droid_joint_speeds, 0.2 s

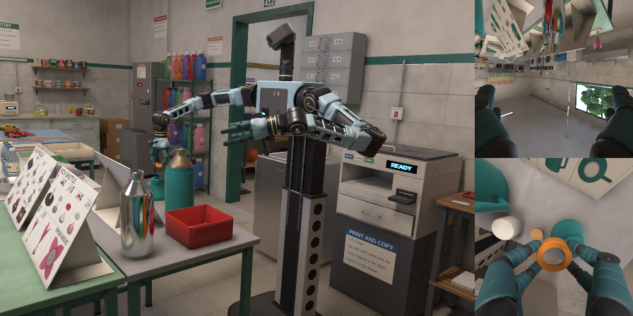R joints 73 70 -93 87 -94 72 -104, 467 -426 194, -1 1 -100, 52 -85 -1, 36, tips 19 -26 130, 19 26 131, -19 26 131, -19 -25 131. L joints -17 62 23 117 109 -38 -132, 522 301 439, 75 -62 -25, 63 77 -1, 112, tips 18 86 119, 19 -87 118, -19 -87 119, -19 86 119. Torso joints 861. Base. Camera 1119 1309 590, -53 -83 -19, -85 53 5

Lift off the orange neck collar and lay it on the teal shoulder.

[-0.26, -0.15, -0.02, -0.63, 0.17, -0.29, -0.21, 0.81, 0.000, 0.000, 0.000, 0.000, 0.000, 0.000, 0.000, 0.000, 0.000, 0.000, 0.000, 0.000, 0.00, 0.00, 0.00, 0.00, 0.00, 0.00, 0.00, 0.00, 0.000, 0.000, 0.000, 0.000, 0.000, 0.000, 0.000, 0.000, 0.000, 0.000, 0.000, 0.000, 0.000, 0.000, 0.000, 0.00]
